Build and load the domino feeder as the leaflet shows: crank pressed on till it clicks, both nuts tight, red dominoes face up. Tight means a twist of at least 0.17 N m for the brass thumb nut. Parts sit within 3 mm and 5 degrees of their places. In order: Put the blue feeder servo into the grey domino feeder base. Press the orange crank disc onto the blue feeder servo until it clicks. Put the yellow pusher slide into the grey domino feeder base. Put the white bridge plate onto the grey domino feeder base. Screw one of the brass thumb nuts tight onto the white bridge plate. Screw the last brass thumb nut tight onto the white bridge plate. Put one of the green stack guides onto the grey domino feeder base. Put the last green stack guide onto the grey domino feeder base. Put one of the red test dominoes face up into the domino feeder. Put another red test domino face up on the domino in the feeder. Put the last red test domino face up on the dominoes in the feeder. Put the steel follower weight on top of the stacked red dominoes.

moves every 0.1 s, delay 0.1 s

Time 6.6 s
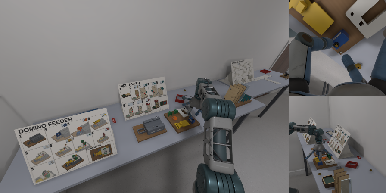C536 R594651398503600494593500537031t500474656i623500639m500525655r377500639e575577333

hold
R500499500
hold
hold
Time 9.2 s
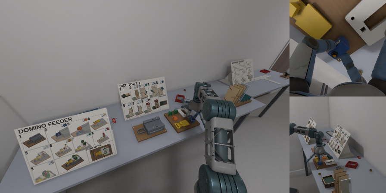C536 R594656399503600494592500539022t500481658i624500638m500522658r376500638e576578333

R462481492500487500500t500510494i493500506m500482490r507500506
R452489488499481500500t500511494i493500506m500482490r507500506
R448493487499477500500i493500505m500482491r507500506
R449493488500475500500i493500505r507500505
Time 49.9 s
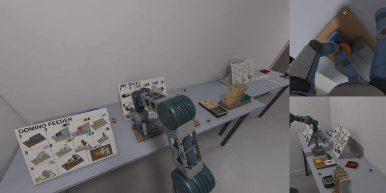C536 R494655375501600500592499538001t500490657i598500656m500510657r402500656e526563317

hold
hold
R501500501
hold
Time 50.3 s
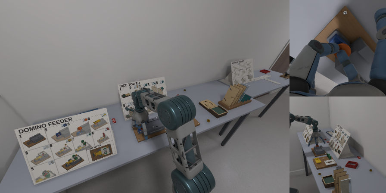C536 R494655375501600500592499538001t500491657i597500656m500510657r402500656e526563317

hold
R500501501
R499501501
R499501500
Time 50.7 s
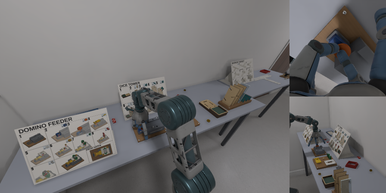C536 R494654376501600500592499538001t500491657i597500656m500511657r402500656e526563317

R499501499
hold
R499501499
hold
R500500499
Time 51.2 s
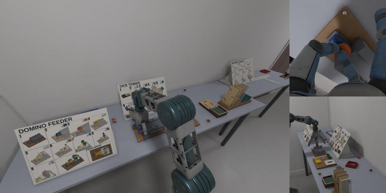C536 R494655376501600500592499538001t500491657i597500656m500511657r402500656e526563317

R501500499
R502500499
hold
R501500501
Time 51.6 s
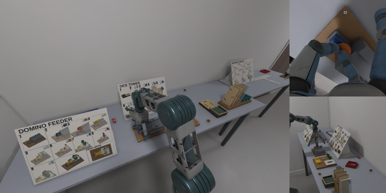C536 R494655375501600500592499538001t500491657i597500656m500511657r402500656e526563317

hold
R500501501
R500501501
R499501501t500507496m500489494
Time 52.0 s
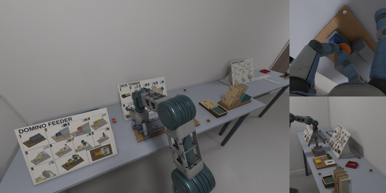C536 R494655375501600500592499538001t500491657i597500656m500511657r402500656e526563317

R499501501
R499501500
hold
R500500499
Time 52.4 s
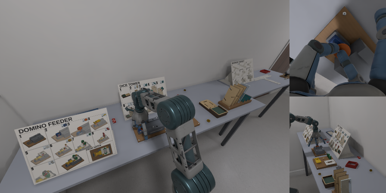C536 R494655376501600500592499538001t500491657i597500656m500511657r402500656e526564317

hold
R501501499
hold
hold
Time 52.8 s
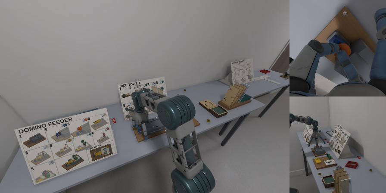C536 R494656375501600500592499538001t500491657i597500656m500511657r402500656e526564317

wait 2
R500502500
R500503500
R500503500
hold
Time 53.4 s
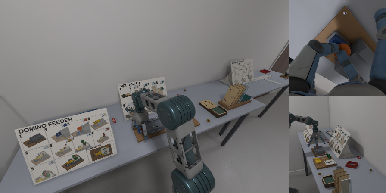C536 R494656376501600500592499538001t500490657i597500656m500511657r402500656e526564317

hold
hold
R500500500
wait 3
Rt500505497m500492496
Rt500502499m500498499
Rt500499500m500501500
Rt500497500m500504500
Rt500496500m500504500
hold
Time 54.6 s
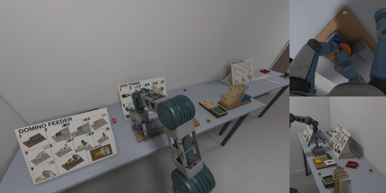C536 R494656375501600500592499538006t500488657i597500656m500513657r402500656e526564317

Rm500503500
hold
Rm500503501
R500498500m500501501
R500496500
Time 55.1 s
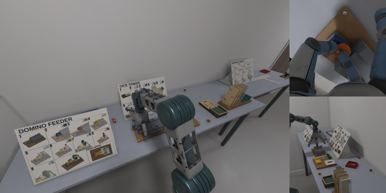C536 R494656375501600500592499538011t500486657i597500656m500516657r402500656e526564317

R500491500t500499500i509500496r491500495
R500489500i515500492r485500491
R500492500t500498500i515500491r485500491
Rt500499500i514500490r486500490
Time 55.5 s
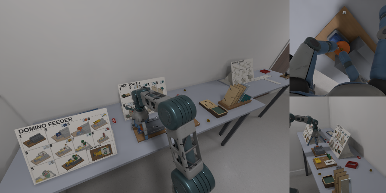C536 R494652376501600500592499538012t500485657i607500651m500516657r392500651e526563316

Ri513500490r487500490
Ri510500492r490500492
R501498500500499500500t500493500m500507500
R504489501500498500500t500491500i503500497m500509500r497500497
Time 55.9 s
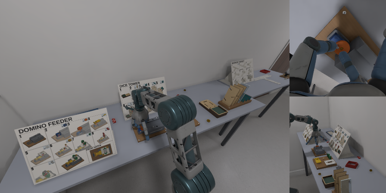C536 R494652375501600500592499538013t500484657i622500640m500516657r378500640e527563316

R510481502500496500500t500492500
R523482503500491500500i501500499m500505500
R535488505499484500500
R545494508499477500500
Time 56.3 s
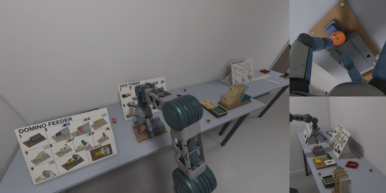C536 R501645377501600501588499548031t500475657i624500638m500525657r376500638e530561314

R548498509500472501500
R548500508500469501500
R547500507500468500500
R546500508500468500500
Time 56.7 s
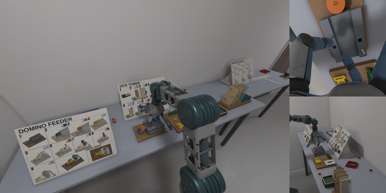C536 R521645380500600500560500580032t500474657i624500638m500526657r376500638e542560314

R545500508499467500500
R546500508499467500500
R545500507500468500500
R547500507500469500500
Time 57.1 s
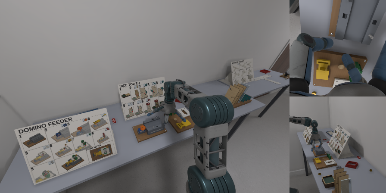C536 R540645383499600500515500599032t500474657i624500638m500526657r376500638e553561315

R548500508500469499500
R549501509500472499500
R548502508500476500500
R541509506500483500500
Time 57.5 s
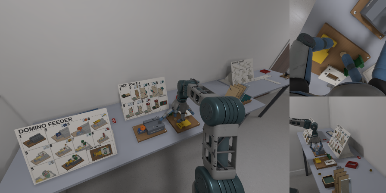C536 R561645387500600499471500596032t500474657i624500638m500526657r376500638e563562317

R530516505500491500500
R516521503500497499500
R507521501
R501513500
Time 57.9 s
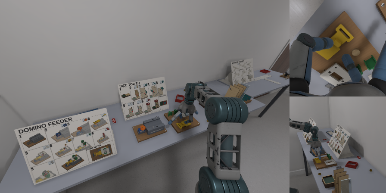C536 R572652389500600499460501591032t500474657i624500638m500526657r376500638e569565320

R500504500501500500500
hold
R500500499500500500500
hold
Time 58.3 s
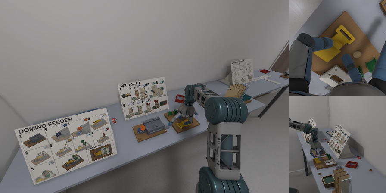C536 R572654389500600500460500591032t500474657i624500638m500526657r376500638e570566321

R500500500
R500503500
R500508499
R500511499
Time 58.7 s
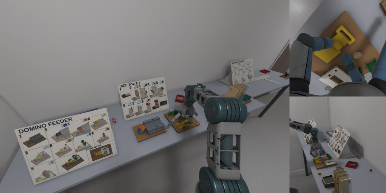C536 R572655389500600499460500591032t500474657i624500638m500526657r376500638e570566321

R501512500
R501510500
R500507500
R500504500
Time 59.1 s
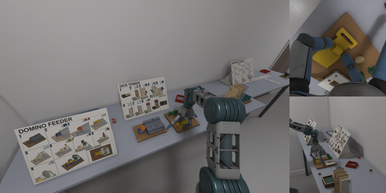C536 R573660388500600499460500591032t500474657i624500638m500526657r376500638e570567322

R500502500
hold
hold
Rt500505500m500495500
hold
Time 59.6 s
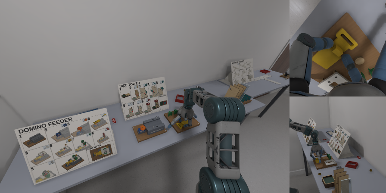C536 R573661388500600499460500591032t500475657i624500638m500526657r376500638e570567322

Rt500505500m500495500
Rt500505500m500495500
Rt500505500m500495500
R500498500t500505500m500495500
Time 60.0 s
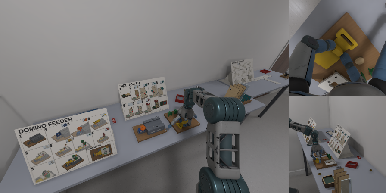C536 R573661388500600499460500591019t500481658i624500638m500519658r376500638e570567322

R499490500t500501499m500498499
R497482501t500507495i497500503m500487493r503500502
R489476506t500514492i495500505m500476486r505500504
R479475512t500519489i493500506m500471481r506500505
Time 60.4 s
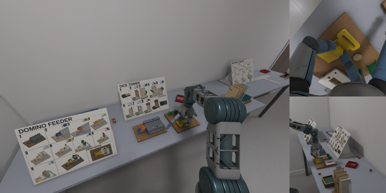C536 R572655389500600500460500592015t500483657i623500639m500517657r378500639e569566321

R464481520i493500505m500472482r506500505
R453486524i493500505r507500505
R445489522i493500505r507500505
R441490515500501500500i493500505r507500505
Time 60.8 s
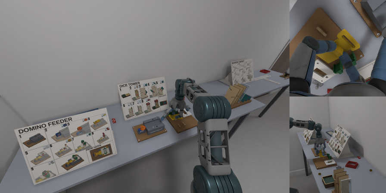C536 R555647397500600499460501591014t500483656i614500646m500517657r385500645e562568326

R440489506i493500505r506500504
R440489499500501500500i493500504r506500504
R440488492i493500504r507500504
R442488486i493500504
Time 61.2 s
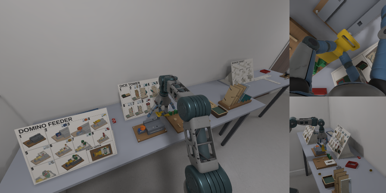C536 R529643399500600499461501592014t500483656i606500652m500517657r392500650e547571330

R446488478i493500504r506500503
R452489471500501501500
R463494466i497500501r504500502e492488479
R475501466e499488479
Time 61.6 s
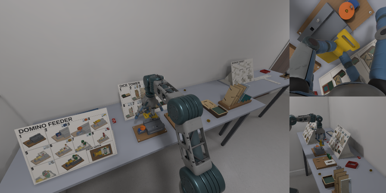C536 R507638389500600499462500593014t500483656i599500656m500517657r398500653e537567325

R485514473e501492485
R490524481t500518490i499500500r502500502
R495527490
R499523496
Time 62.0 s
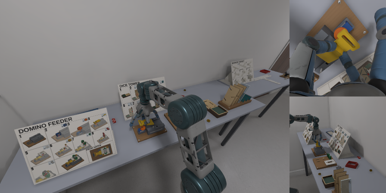C536 R500645378500600499462501593014t500483656i597500656m500517657r401500655e536564318

R501513499
R501505500
hold
hold
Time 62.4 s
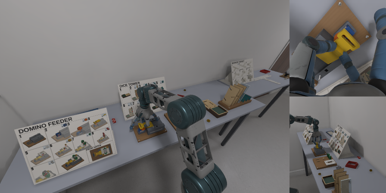C536 R500650378499600499462500592014t500483656i597500656m500517657r402500656e535565319

hold
R501501501
R502502501
R502503502
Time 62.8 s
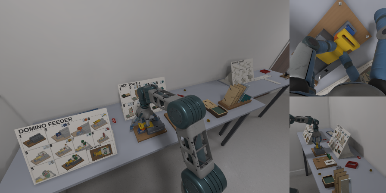C536 R500650378499600499462500592014t500483656i597500656m500517657r402500656e535565319

R501503501
hold
R501501500
hold
